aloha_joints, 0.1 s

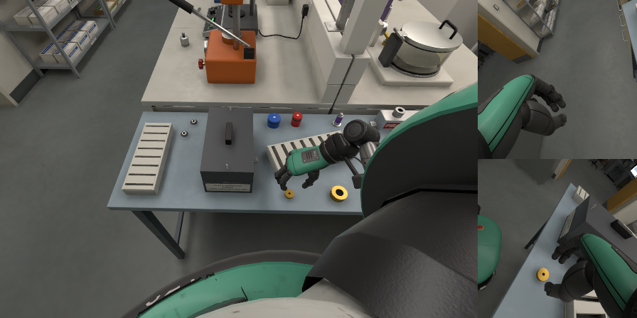R joints -22 9 31 117 56 -95 -77, 261 -321 72, -1 1 -100, 51 86 1, 42, tips 15 18 125, 24 75 125, 6 76 125, -10 40 66, -21 39 60. L joints -10 36 37 127 49 -92 -3, 362 429 278, 1 1 -100, -100 0 -1, 9, tips 14 -35 124, 23 -59 126, 6 -59 125, -10 -41 66, -21 -40 59. Torso joints 441. Base. Head -29 54. Camera 64 -35 630, 51 -28 -81, -48 -88 0
[-0.183, 0.621, 0.644, 2.212, 0.852, -1.605, -0.054, 0.09, 0.014, -0.035, 0.124, 0.023, -0.059, 0.126, 0.006, -0.059, 0.125, -0.010, -0.041, 0.066, -0.021, -0.040, 0.059, -0.387, 0.159, 0.547, 2.035, 0.984, -1.656, -1.351, 0.44, 0.015, 0.018, 0.125, 0.024, 0.075, 0.125, 0.006, 0.076, 0.125, -0.010, 0.040, 0.066, -0.021, 0.039, 0.060, 0.441, 0.000, 0.000, 0.000, -0.500, 0.950]

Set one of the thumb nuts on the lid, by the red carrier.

[-0.182, 0.622, 0.643, 2.213, 0.852, -1.607, -0.053, 0.09, 0.014, -0.035, 0.124, 0.023, -0.059, 0.126, 0.007, -0.059, 0.125, -0.010, -0.041, 0.066, -0.021, -0.040, 0.059, -0.403, 0.185, 0.513, 1.990, 0.995, -1.593, -1.364, 0.44, 0.015, 0.018, 0.125, 0.024, 0.075, 0.125, 0.006, 0.076, 0.125, -0.010, 0.039, 0.065, -0.021, 0.039, 0.060, 0.440, 0.000, 0.000, 0.000, -0.499, 0.950]
